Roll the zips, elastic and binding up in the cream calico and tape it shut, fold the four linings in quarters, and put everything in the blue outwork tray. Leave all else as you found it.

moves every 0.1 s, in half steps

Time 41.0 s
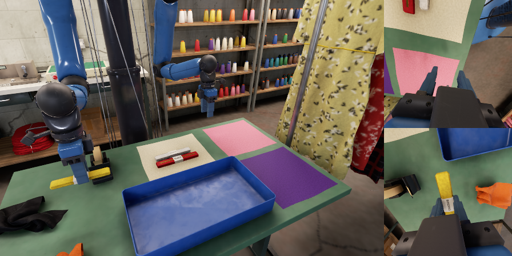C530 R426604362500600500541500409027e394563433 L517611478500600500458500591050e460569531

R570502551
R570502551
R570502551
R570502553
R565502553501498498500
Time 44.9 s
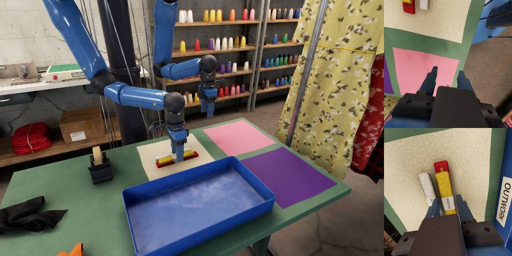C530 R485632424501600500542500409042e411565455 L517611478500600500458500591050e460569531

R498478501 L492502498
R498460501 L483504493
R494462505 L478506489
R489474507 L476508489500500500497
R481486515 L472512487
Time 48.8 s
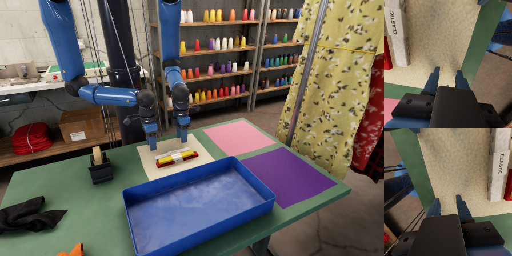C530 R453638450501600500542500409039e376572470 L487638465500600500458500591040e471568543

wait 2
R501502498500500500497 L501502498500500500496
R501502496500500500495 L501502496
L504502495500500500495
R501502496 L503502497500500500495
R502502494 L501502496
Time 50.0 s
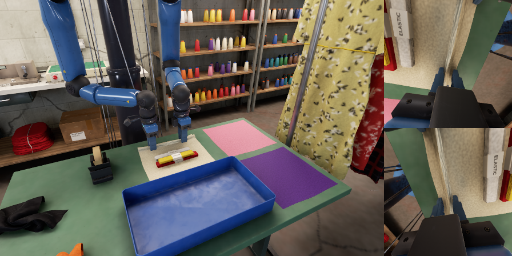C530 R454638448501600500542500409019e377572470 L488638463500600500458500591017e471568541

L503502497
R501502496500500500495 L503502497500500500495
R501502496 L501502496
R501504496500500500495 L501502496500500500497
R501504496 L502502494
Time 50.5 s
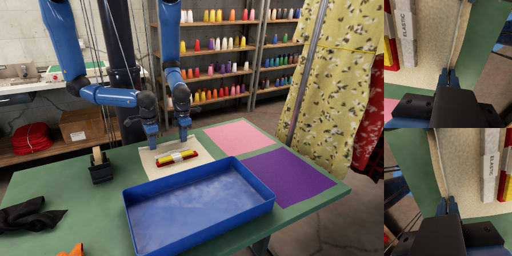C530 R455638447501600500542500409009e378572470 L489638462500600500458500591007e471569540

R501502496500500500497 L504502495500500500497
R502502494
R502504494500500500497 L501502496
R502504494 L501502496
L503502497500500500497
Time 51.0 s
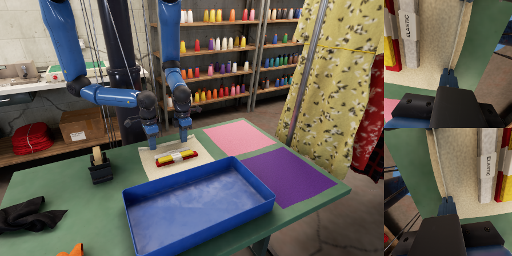C530 R455638446501600500542500409002e379572469 L489638461500600500458500591002e471569539

R501502496500500500504
hold
L500502500500500500504
hold
L500502500
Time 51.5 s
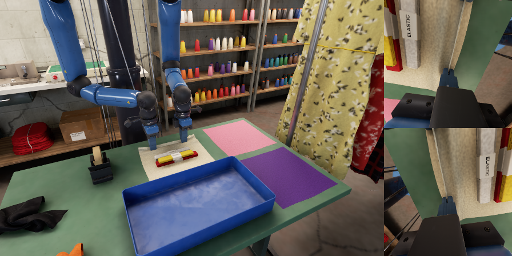C530 R455638446501600500542500409002e379572469 L489638461500600500458500591002e471569538

hold
hold
hold
R501488498 L501488498
R501472496 L501474496
R504466493 L502468494
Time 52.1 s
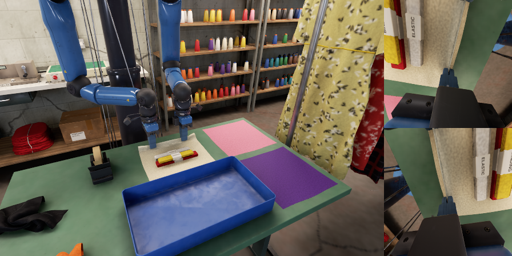C530 R455634445501600500542500409002e379572469 L489635460500600500458500591002e471569538

R505466491 L504468493502500501500
R506468487503500503500 L505470489504500501500
R508470481505500504500 L508470481506500502500
R511472476505500504500 L511472476506500502500
R513474472507500504500 L513474472507500504500
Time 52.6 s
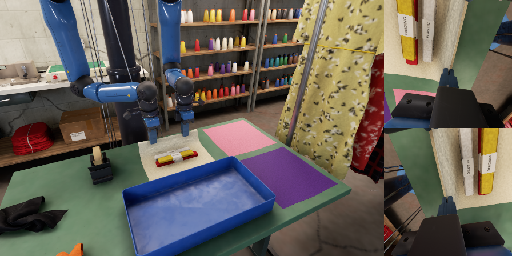C530 R458626440498600504542504409002e383572467 L492627456498600504458496591002e472571532

R514476469509500505500 L514476469509500505500
R516478467511500505500 L516478467511500505500
R517482465511500505500 L517482465513500506500
R517488464513500506500 L517486464513500506500
R518494462513500506500 L518494462513500504500
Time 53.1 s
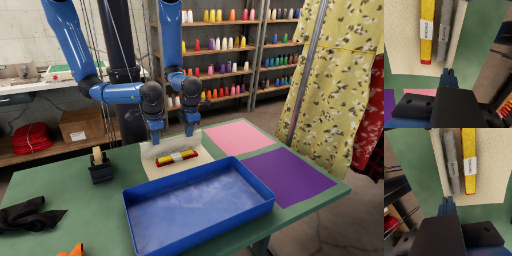C530 R462621431493599515542517411002e395571461 L496622446493599515459484590002e477572515

R518500462513500506500 L518502462515500507500
R515506465515500507500 L516506463515500507500
R514510467515500507500 L515512465513500506500
R513512471511500505500 L513516471511500505500
R512514474509500505500 L512514474509500505500
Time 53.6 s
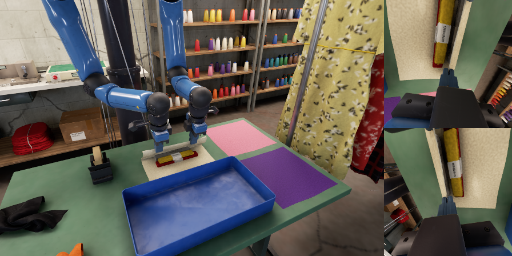C530 R466624421487595527540530414002e407566451 L500625437487595527460470587002e482571498

R510516480509500505500 L510514480509500505500
R509516484510500503500 L507514485510500503500
R506514487508500502500 L506512487508500502500
R504512489506500502500 L505510489506500502500
R502510492504500501500 L502508492504500501500
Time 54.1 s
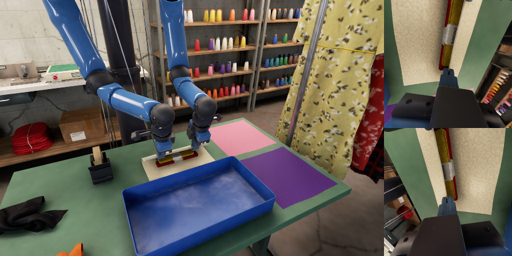C530 R468628417485593535539538416002e413562444 L502628433484593534461462584002e486568489

R501506496503500503500 L501508496504500501500
R501502498
R500500500500500500500
hold
hold
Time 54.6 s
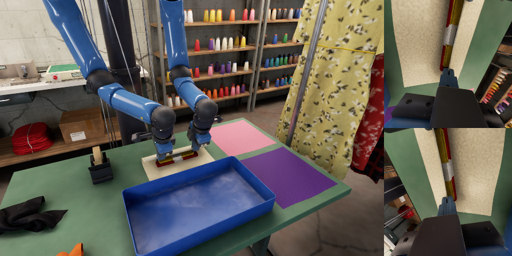C530 R469629417484592535539539417002e415561443 L502629432484592535461461584002e486568487

R500500500
R500500500500500500510 L500500500500500500510
R502502499498500499507 L501502496498500499507
R504504495496500499514 L504504495496500499514
R502504492496500499500 L504504493496500499500
R502502492497500497522 L502502492496500499514
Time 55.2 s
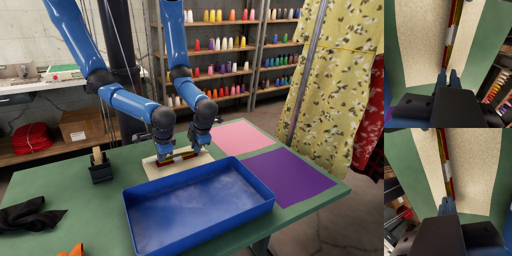C530 R469629416484593534539537416002e415561443 L503630431485593533461463584012e486567487

R505502491497500497500 L503500490496500499500
R505502491494500498514 L505500491494500498500
R506500487492500498500 L506502487493500496500
R507500485489500495500 L507500485489500495503
R507498483487500494500 L507500483487500494500
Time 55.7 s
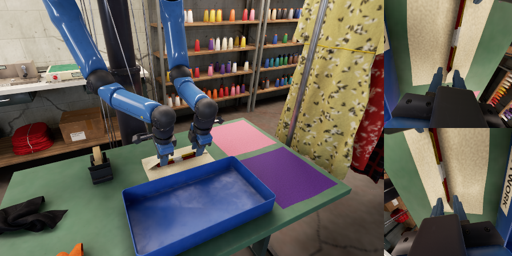C530 R471630412488595528540530414026e414561443 L504630428487595527460470586027e486568488

R507498483487500494503 L507500483487500494500
R510498482487500494500 L508498481487500494500
R510500480487500494500 L510498480487500494503
R508500480487500494500 L510498480487500494500
R508498481489500495505 L510498482487500494503
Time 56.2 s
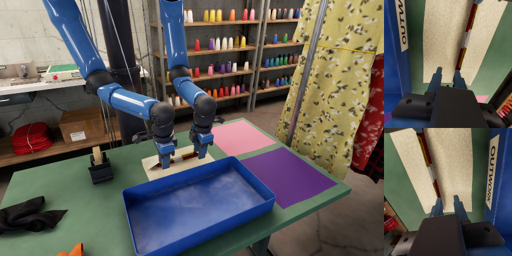C530 R473630407493599516542517411029e413562445 L507630423493599516458483589030e485568489

R507496483489500495500 L508496481489500495500
R508494481489500495503 L507496483489500495503
R509494484489500495500 L507494483489500495500
R509492484489500495504 L507492483489500495504
R507490483487500494500 L507490483489500495500
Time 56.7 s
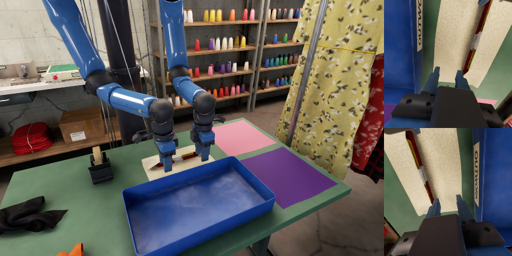C530 R475628402498600506542506410041e412563446 L509629418498600505458494591040e485569491

R507490485489500495500 L507490485489500496500
R505494491 L505494491
R501498496498500499500
hold
hold
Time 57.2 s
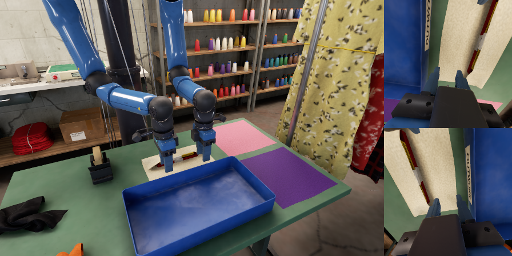C530 R476627400501600500542500409041e411564446 L510627416499600500458500591040e485569492

R478500510500500500506 L504498520500500500506
R458498521500500500513 L508498542501500498513
R455498524 L509498551
R459498523500500500519 L509498547500500500520
R465500519 L507500538
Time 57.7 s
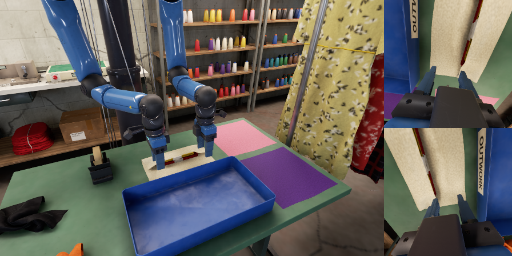C530 R467627405501600500542500409053e403568452 L512627425500600500458500591060e483571500

R473500515 L505502531500500500500
R477502514 L502502528
R479506514 L501504523
R481508513 L501508523
R484512512 L500510519
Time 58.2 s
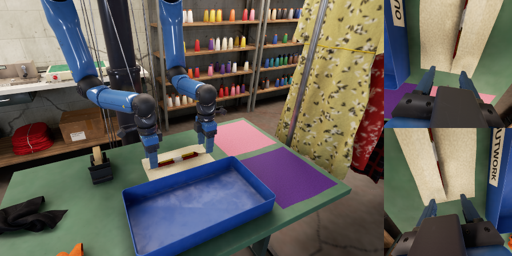C530 R461628409501600500542500409060e396570456 L513628433500600500458500591060e481572506

R489514509 L499514516
R491516508 L498516512
R496510505 L498510506
R499504502 L499504502
hold
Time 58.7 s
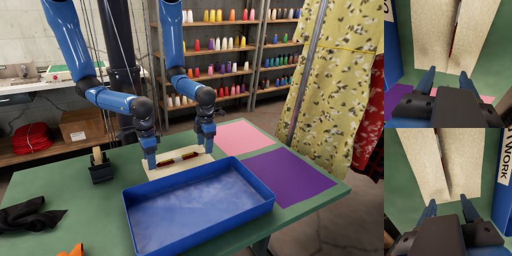C530 R459631410501600500542500409060e394570458 L513631436500600500458500591060e480572508

hold
R500510500 L499510502
R499522502 L499520502
R499526502 L499524502
R500522500 L500520500
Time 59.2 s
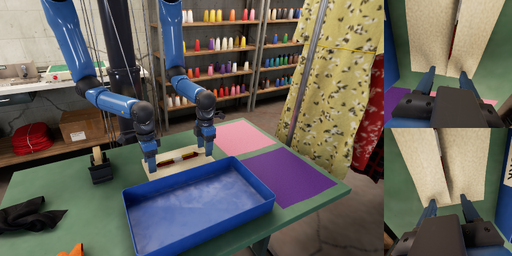C530 R459635411500600501542500409060e394570458 L513635436500600500458500591060e480572508

R500516500 L500514500
R500510500 L500510500
R500504500
R501500498 L501500496
R502500494 L502500494
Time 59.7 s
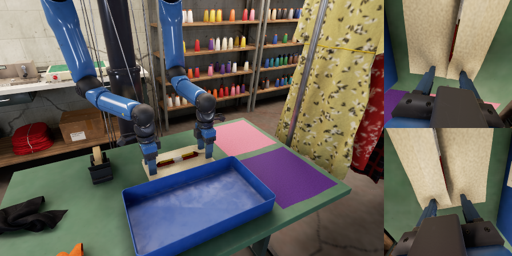C530 R459637410501600500542500409060e395570458 L513637435500600500458500591060e480572508

R505500491 L504500493
R505500491 L505498489
R504500489 L506498487
R506498487 L505500489
R506498487 L505500489
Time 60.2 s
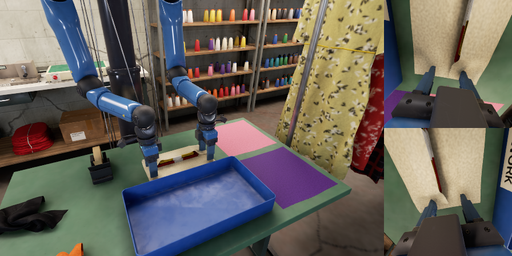C530 R461637407501600501542500409060e397570456 L514637433500600500458500591060e481572505

hold
R501500498 L501498496
hold
hold
R501500496 L501500496
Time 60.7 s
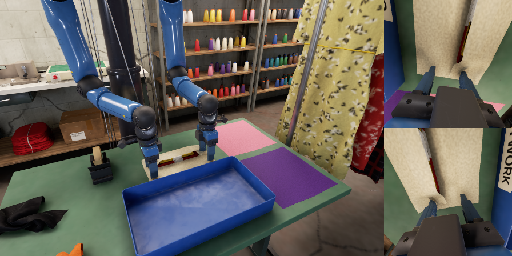C530 R461637406501600501542500409060e398569455 L515637432500600500458500591060e482572504

R504500493 L502500492
R505500491 L503500490
R505500491 L503500490
R505498491 L505500491
R505498491 L505498491
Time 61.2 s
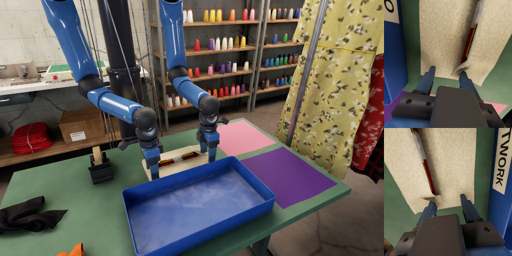C530 R462637404501600501542500409060e399569453 L516637429500600500458500591060e483571502

R505500491 L503498490
R505500491 L503500490
R505498491 L503500490
R505498491 L503500490
R505500491 L503500490
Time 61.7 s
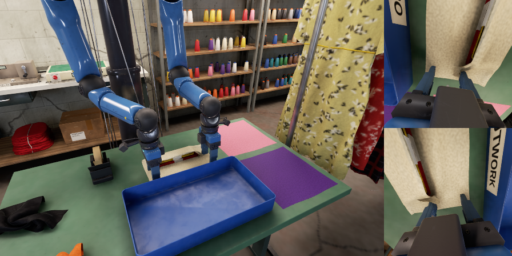C530 R464637401501600501542500409060e401568451 L517637426500600500458500591060e484571499

R504500493 L504500493
hold
R501500498 L501498498
hold
hold
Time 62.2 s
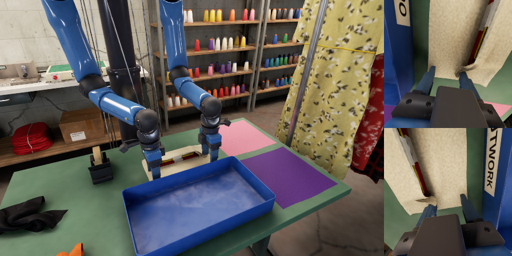C530 R464637401501600501542500409060e402567450 L517637425500600500458500591060e484570498

R501498496500500500497 L501500496500500500496
R504498493500500500495 L502500492
R505500491 L504500493500500500495
R504500493 L504500493
R504500493500500500495 L504500493500500500495
